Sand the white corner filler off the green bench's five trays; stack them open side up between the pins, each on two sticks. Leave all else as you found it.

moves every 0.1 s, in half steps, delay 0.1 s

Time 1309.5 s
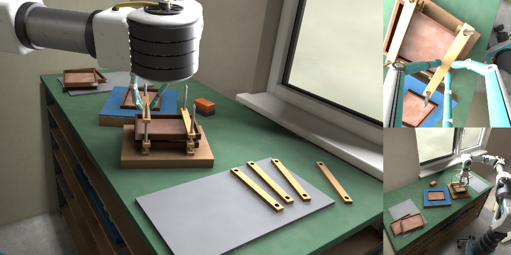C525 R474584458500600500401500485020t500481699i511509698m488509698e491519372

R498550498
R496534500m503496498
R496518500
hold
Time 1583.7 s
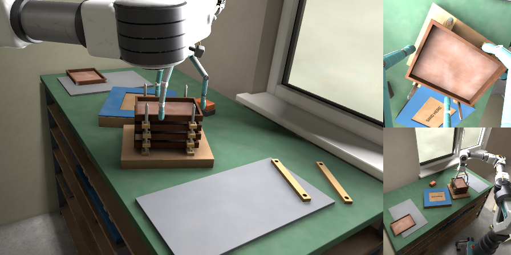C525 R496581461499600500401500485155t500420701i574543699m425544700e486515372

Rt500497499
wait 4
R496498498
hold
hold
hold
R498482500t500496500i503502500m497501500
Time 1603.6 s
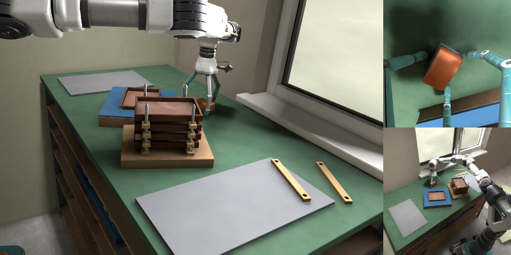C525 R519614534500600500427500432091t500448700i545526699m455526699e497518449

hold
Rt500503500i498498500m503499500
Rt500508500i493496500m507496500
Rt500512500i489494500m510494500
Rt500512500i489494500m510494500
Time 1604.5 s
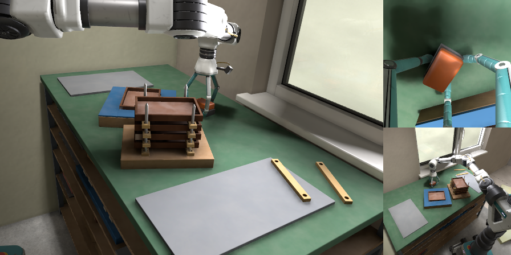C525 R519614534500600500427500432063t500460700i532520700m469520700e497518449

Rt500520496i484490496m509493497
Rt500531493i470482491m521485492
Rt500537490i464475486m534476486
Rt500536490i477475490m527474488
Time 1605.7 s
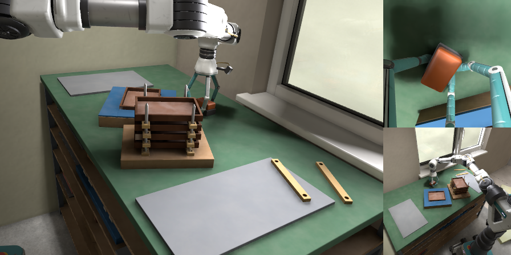C525 R519614534500600500427500432038t500461699i507517695m493517695e497518449

R496410498500494500500
R494404499502484500500e503498490
R490418499502470500500i490477493m511477492
R486442499504460502500
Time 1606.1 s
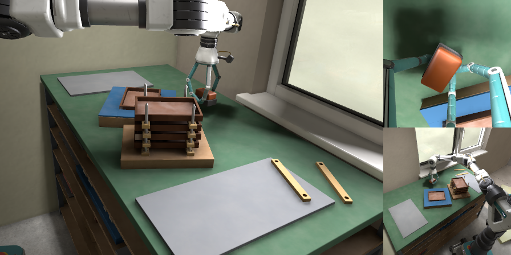C525 R519603534500600500429500430038t500460699i506517694m494517694e497516447

R486460501504454500500
R484470501504452502500i491476493m510476492
R482476502504452502500
R480482502504452502500
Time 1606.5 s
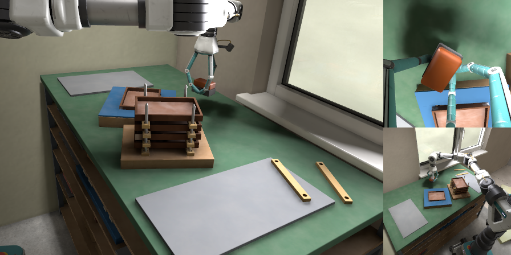C525 R517595534499600503448502415037t500460699i507517694m494517694e497516445

R476488504504452502500
R474492504504452502500i492475493m509475492
R472494506502452502500
R472494506502452504500
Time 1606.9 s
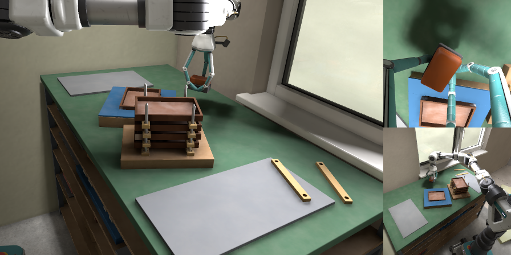C525 R514593535497600504473503404037t500460699i507516694m494517694e497515444

R472496506502452504500
R472496506504454504500i493475493m508475493
R470496507504454504500
R470496507504452504500
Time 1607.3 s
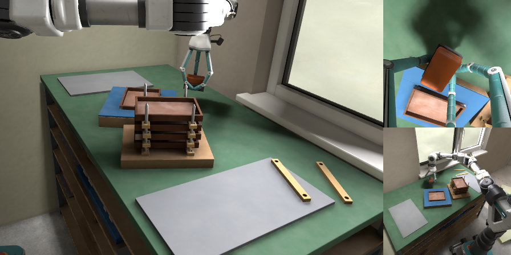C525 R509593537494600504500504400037t500460699i507516694m494516694e497516445

R470496507504452504500
R470496507504452504500t500536491i494475493m507475493
R470496507502452502500
R474510504502458502500
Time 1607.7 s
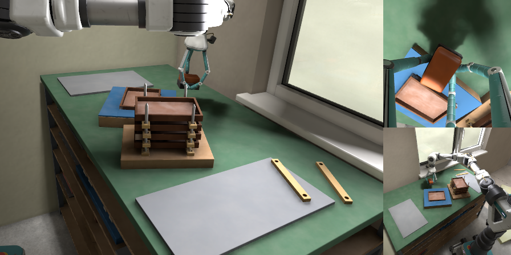C525 R505593538491599505527507404037t500460699i507516694m494516694e497516446

R480536504502468502500i494475494m506474493
R488552499502480502500
R494552499
R496536498i496475494m505474494
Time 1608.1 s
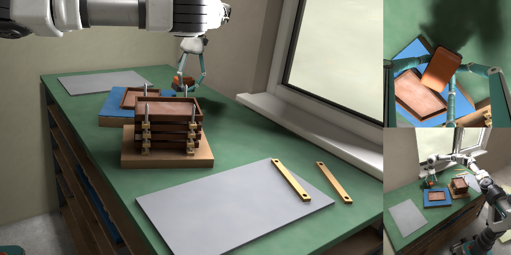C525 R501597539489599504546508412037t500460699i507516694m494516694e497517447

R498518498
hold
hold
hold
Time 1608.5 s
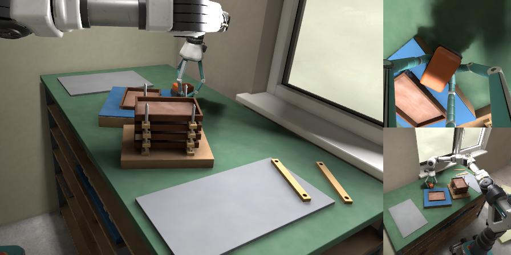C525 R501603539489599504547509412037t500459699i507516694m494516694e497518448

Ri497474495m504474494
R494496503500498500500
R476496524502488498500
R456496546504478498500
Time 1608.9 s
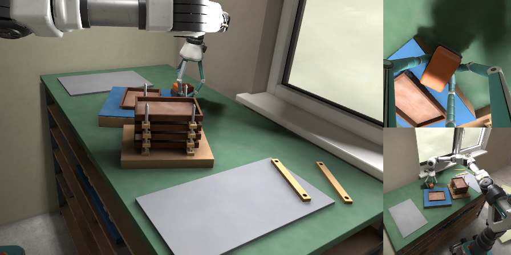C525 R501603540489599504548509413037t500459699i507515695m494516694e497518448

R442496547504478498500
R440496529502486498500i497474494m503474494
R455498492
R479498464500500500500
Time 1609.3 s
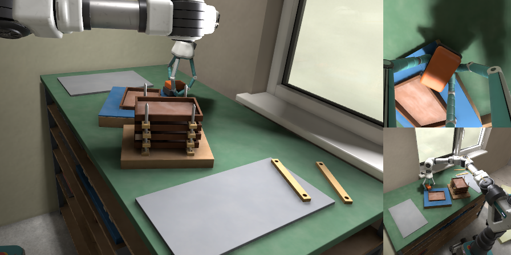C525 R493603546490599504557509418037t500459699i507515695m494515694e496521454

R528496453498512502500
R565494458496522502500i498474494m502474494
R568492474498522502500i486482492m513481492
R545496486
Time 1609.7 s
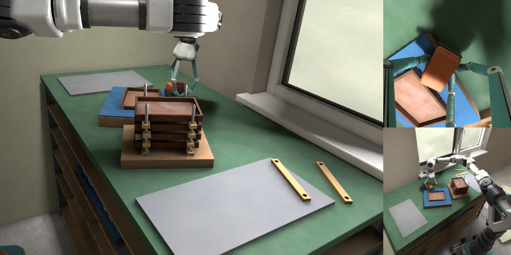C525 R497603541490599504551508414037t500459699i507515695m493515694e497518449

hold
Ri488479492m512479492
hold
hold
R480496522502488498500
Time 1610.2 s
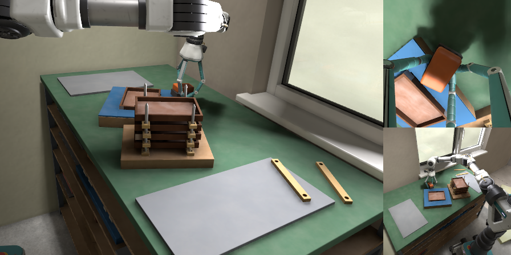C525 R501603540489599504547509412037t500460699i506516694m494516694e497518448

R462496544504476498500
R436496548504478498500
R428496527502486498500
R447496471
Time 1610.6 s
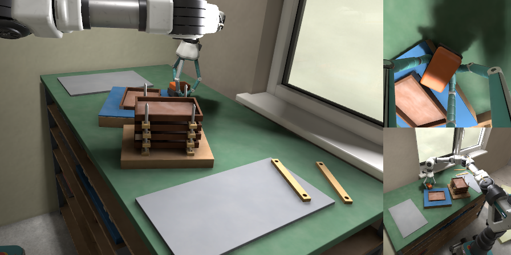C525 R497603545490599504555509417037t500460699i506516694m494516694e496520452

R480496430e511474443
R515496461
R530494519i488478492m511478492
R507496554i488480492m512480492
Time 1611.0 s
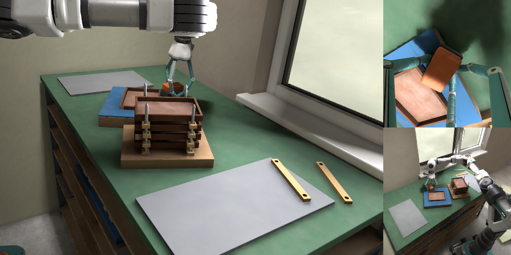C525 R492603539491599505557509418037t500460699i506516694m495517694e497518447

R473498539
R466498475
R484494429
R517496460
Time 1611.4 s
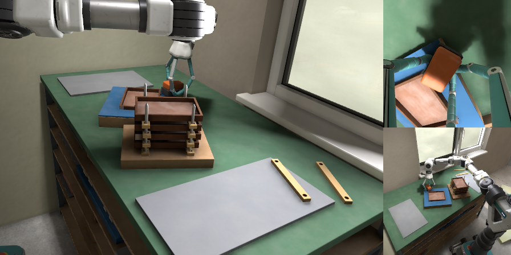C525 R492603546490599504557509418037t500460699i506517694m495517694e496520452

R530494519
R507496554
R473498539
R466496475
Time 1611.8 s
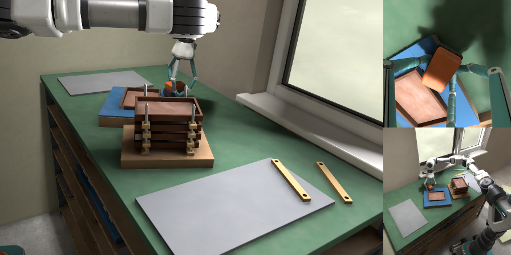C525 R494603545490599504557509418037t500460699i506517694m495517694e496520452

R484496429
R516496458
R530494519
R509494553
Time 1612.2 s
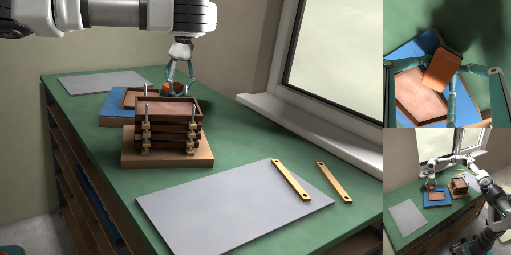C525 R492603539491599504557509418037t500460699i506517694m495517694e497517447

R473498539
R466498475
R484496429
R517496460
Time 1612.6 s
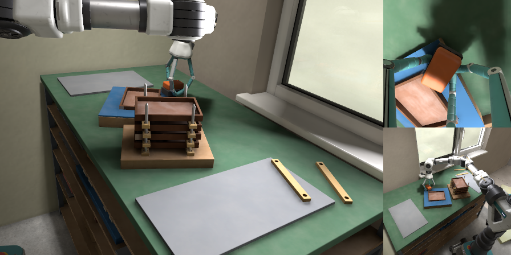C525 R492603546490599504557509418037t500461699i506517694m495517694e496520453

R530494519
R507494554
R473498539
R466496475
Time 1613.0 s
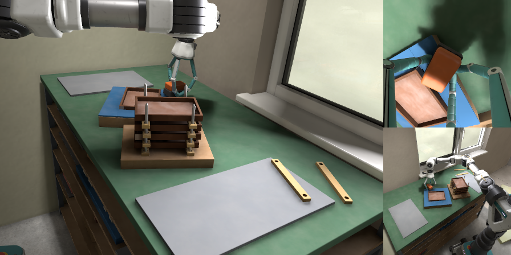C525 R494603545490599504557509418037t500460699i506517694m495517694e496520452

R484496431
R517496460
R530496519
R509496551
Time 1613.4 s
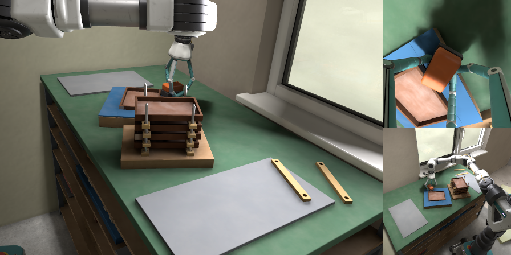C525 R492603540491599504557509418037t500460699i506517694m495517694e497517447

R473498537
R466496475
R484494431e511474443
R517496460
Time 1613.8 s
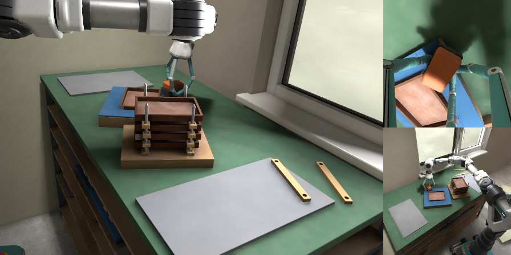C525 R492603546490599504557509418037t500461699i506517694m495517694e496520453

R530496519
R509496551
R473498539m510478492
R466496477
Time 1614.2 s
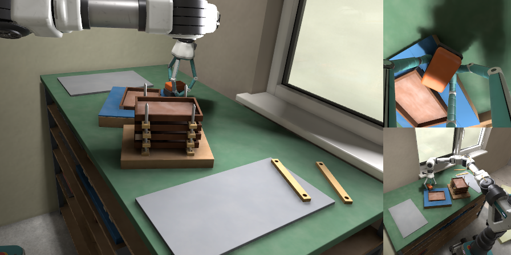C525 R494603545490599504557509418037t500460699i506517694m495517694e496520452

R484496431
R517496460
R530494517
R507494552
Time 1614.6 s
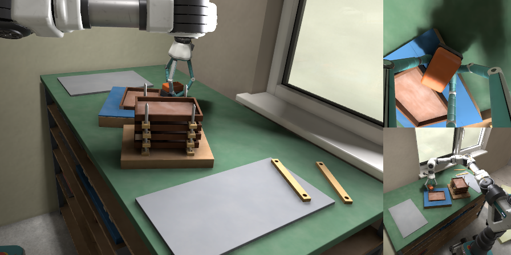C525 R492603540491599504557509418037t500460699i506517694m495517694e497518447

R473498539
R466498477
R484496431
R515496461
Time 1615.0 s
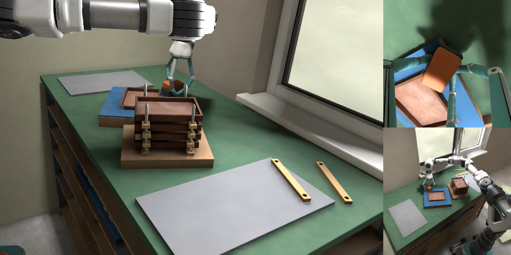C525 R492603546490599504557509418037t500460699i506517694m495517694e496521453

R530494517
R509496551
R475498538
R466498477
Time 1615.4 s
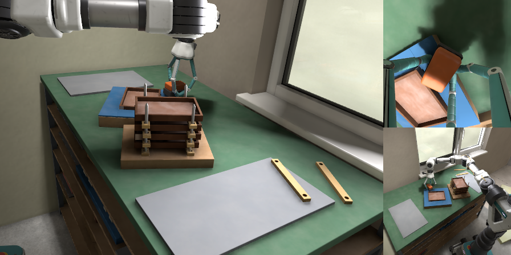C525 R494603545490599504557509418037t500460699i506517694m495517694e496520452

R484496433
R515496461
R530494517
R508494549
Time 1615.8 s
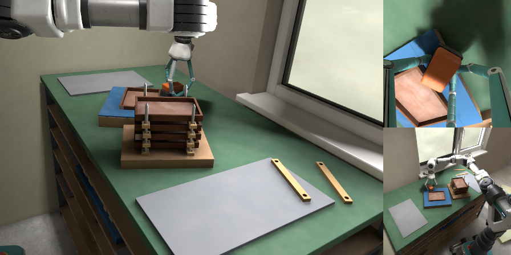C525 R492603540491599504557509418037t500460699i506517694m495517694e497517448

R475498536
R466496477
R482496433
R515496463
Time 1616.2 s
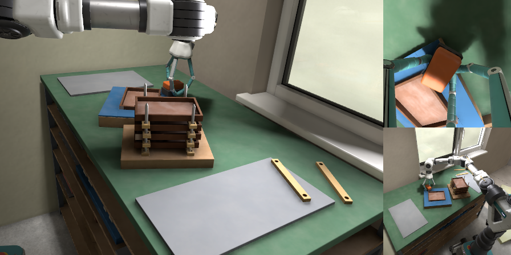C525 R492603546490599504557509418037t500460699i506517694m495517694e496520453

R530496517
R508494549
R475498536
R466496479
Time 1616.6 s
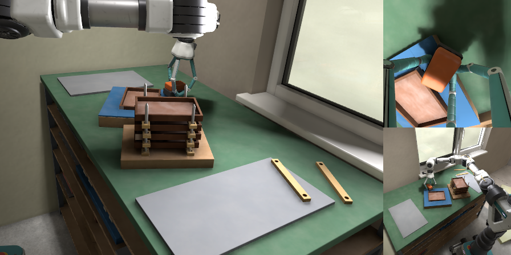C525 R494603545490599504557509418037t500460699i506517694m495517694e496520452

R486496433502502498500
R533496439498512500500
R568494472496522504500
R568494500496522504500
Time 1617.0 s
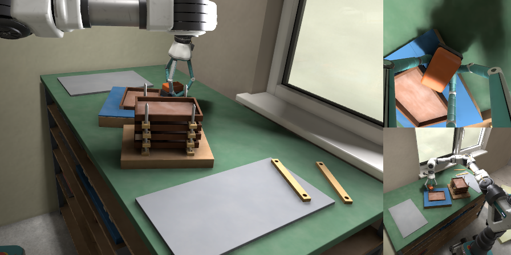C525 R492603539491599504555509417037t500460699i506517694m495517694e497516447

hold
hold
hold
hold
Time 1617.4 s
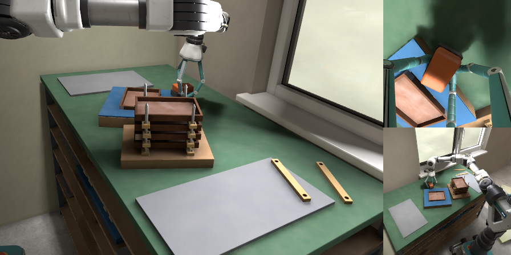C525 R501603540489599504547508412037t500460699i506517694m495517694e497517448

hold
R482496522500488500500
R462496542500478502500
R438496548500478502500
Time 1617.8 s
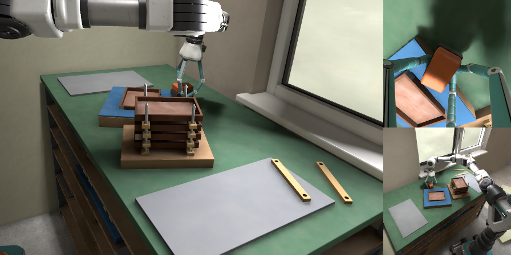C525 R500603541489599503550509414037t500460699i506517694m495517694e496518449

R428496527500488502500
R447496471
R479498428e511466441
R516498458i489479493m509478493
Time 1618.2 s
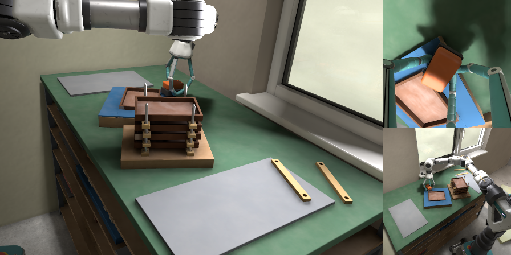C525 R491603544488599503555509417037t500460699i506517694m495517694e496521453

R532494519
R509494553
R471498539
R464498475
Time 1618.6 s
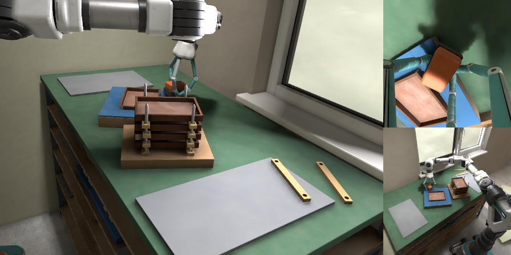C525 R494603545487599502556509417037t500460699i506517694m495517694e496521453

R484498429
R516496458
R532494519
R509492555
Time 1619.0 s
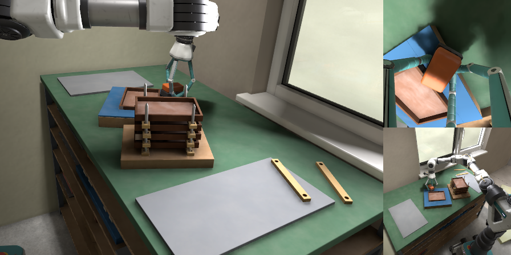C525 R492603539488599503556509417037t500460699i506517694m495517694e497517448

R474498541
R466498475
R483498427
R516496458
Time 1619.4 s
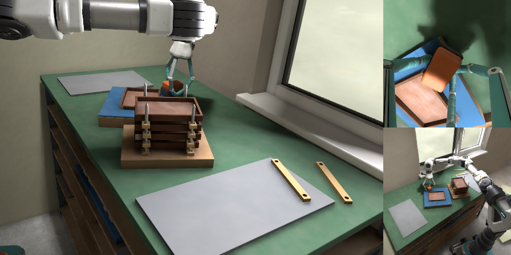C525 R491603544488599503555509417037t500460699i506517694m495517694e496521454

R532494519
R509494553
R473498539
R466498475
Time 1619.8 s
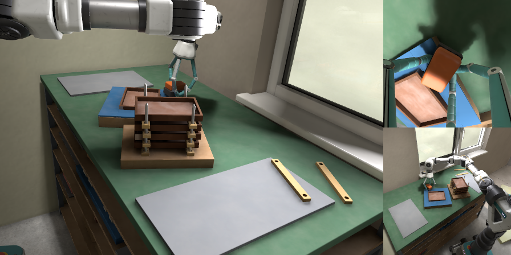C525 R494603545487599502556509417037t500460699i506517694m495517694e496521453

R483496427e511462441
R513496445e507474461
R526494494e500506504
R510494527
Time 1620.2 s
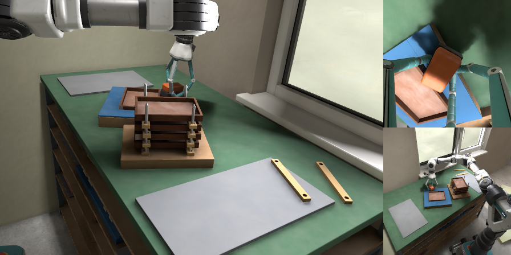C525 R492603538488599503556509417037t500460699i506517694m495517694e497517448

R482496526
R471498489
R482498457
R529496465500512498500
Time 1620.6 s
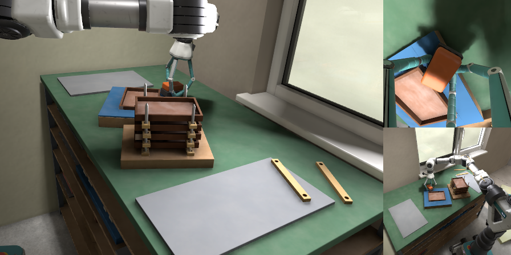C525 R491603541488599503556509417037t500460699i506517694m495517694e496519451

R565494488500520498500
R569492506500520498500
hold
R516496501
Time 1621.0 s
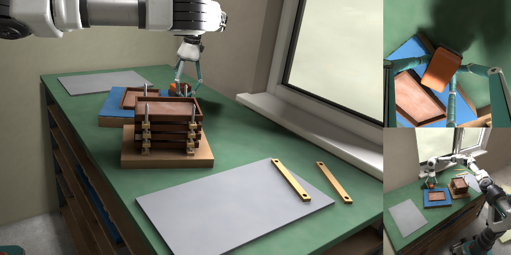C525 R500603539489599503548508413037t500460699i506517694m495517694e497517448

Rm509477493
R498496498500500498500
hold
hold
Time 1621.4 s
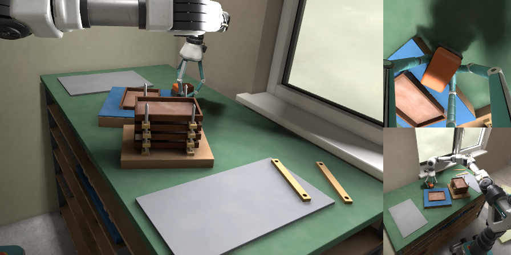C525 R501603539489599503547508412037t500460699i506517694m495517694e497517448

hold
R480496524500488502500
R462496548500478504500
R436496552500478504500
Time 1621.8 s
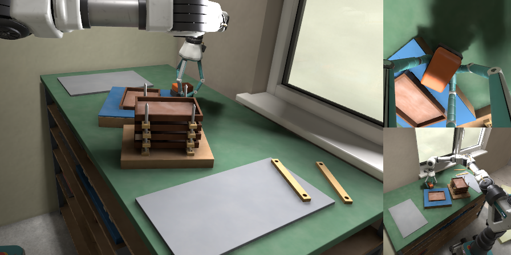C525 R500603541489599503550508414037t500460699i506517694m495517694e496518449

R428498529
R447498469
R481498427
R516498458
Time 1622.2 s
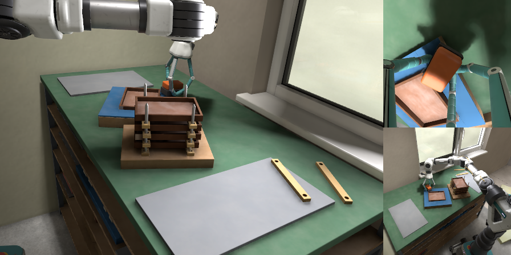C525 R491603544488599502556509418037t500460699i506517694m495517694e496521454

R530494519i488480492m511480492
R507494554
R474496541
R466498477
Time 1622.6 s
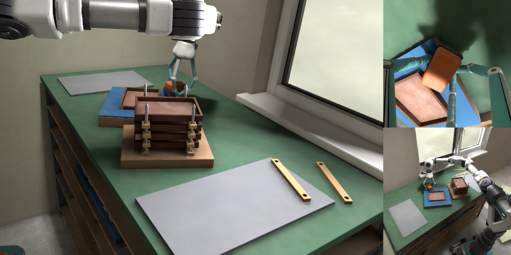C525 R493603546487599502556509418037t500460699i506517694m495517694e496521454

R488496431502502500500
R532496437500512498500
R566492472500520496500
R566492502500520496500
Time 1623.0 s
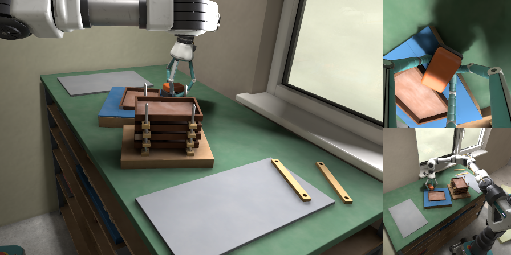C525 R493603539488599503553509416037t500460699i506517694m495517694e497517448

hold
hold
hold
hold
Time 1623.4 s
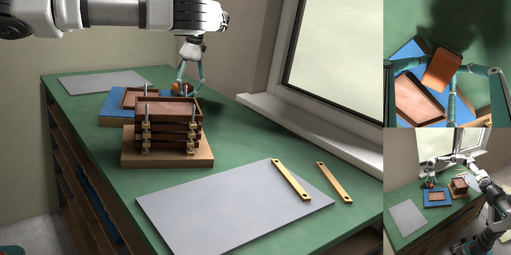C525 R501603540489599503547508412037t500460699i506517694m496517694e496517449

hold
R488486503500494500500
R475474510500488498500
R454466524500478498500
R437466536500472496500
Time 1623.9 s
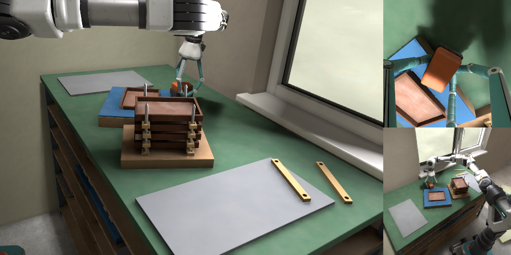C525 R500601540489599503550508414037t500460699i506517694m496517694e496518449

R422474545500464496500
R412482552500460496500
R407488557500458496500m510479493e479542578
R407492559498456496500e473536583
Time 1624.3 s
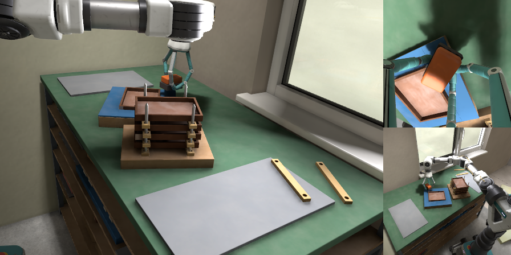C525 R488597547491600501565506424037t500460699i506517694m496517694e495522457

R405494557498456496500
R406500553500456496500
R411508540500460496500
R422516523500464496500
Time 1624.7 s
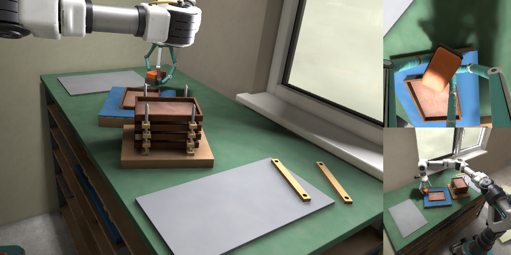C525 R473597557493600498582504443037t500460699i506517694m495517694e491528470

R438522508500472496500
R457524496500480498500
R475518492500488500500
R489508493
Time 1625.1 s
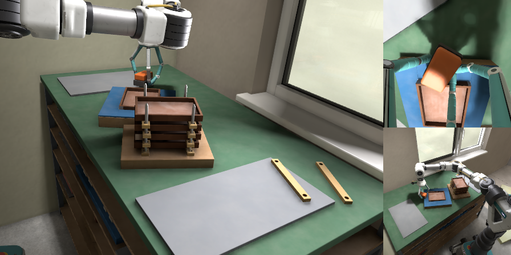C525 R463601560496600496591502458037t500460699i506517694m495517694e488531476

hold
hold
hold
R532496501500508500500
R567496506498516500500
